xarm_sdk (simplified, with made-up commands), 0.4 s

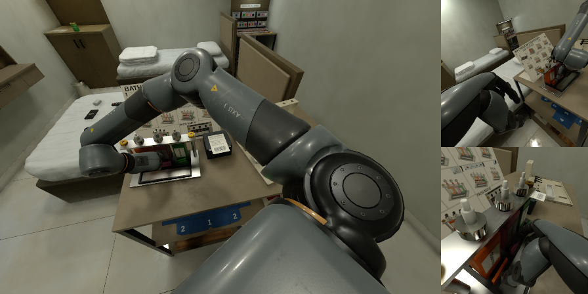R 565 -45 71, 46 -3 -89, -30 -94 -13, 37, tips 17 10 124, 27 83 125, 6 44 75, -13 41 66. L 617 355 304, -16 -30 -94, -68 72 -12, 12, tips 17 -26 124, 25 -67 125, 6 -44 75, -13 -40 66. Base. Head -38 48. Camera 112 -49 565, 53 -41 -74, -62 -79 0
right.set_servo_cartesian([564.5, -44.7, 71.0, -171.8, -26.0, -21.4])
right.set_gripper_position(328)
right.move_thumb(16.6, 9.7, 123.6)
right.move_index(26.8, 82.7, 125.3)
right.move_middle(5.6, 43.8, 74.5)
right.move_ring(-13.1, 40.6, 66.2)
left.set_servo_cartesian([616.7, 355.4, 304.3, -172.9, -18.9, -139.0])
left.set_gripper_position(109)
left.move_thumb(16.6, -26.4, 123.6)
left.move_index(25.3, -66.5, 125.2)
left.move_middle(5.6, -43.9, 74.7)
left.move_ring(-13.1, -40.0, 66.3)
base.move(0.0, 0.0, 0.0)
head.move(-38.0, 48.0)

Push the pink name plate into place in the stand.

right.set_servo_cartesian([552.8, -55.3, 72.0, -168.3, -29.2, -14.5])
right.set_gripper_position(330)
right.move_thumb(16.6, 9.8, 123.6)
right.move_index(26.3, 83.4, 125.2)
right.move_middle(5.6, 43.3, 74.7)
right.move_ring(-13.4, 40.9, 66.2)
left.set_servo_cartesian([616.9, 355.7, 304.0, -172.9, -18.8, -138.9])
left.move_thumb(17.4, -26.3, 123.6)
left.move_index(25.6, -65.7, 125.2)
left.move_middle(5.6, -43.4, 74.9)
left.move_ring(-13.2, -40.0, 66.1)
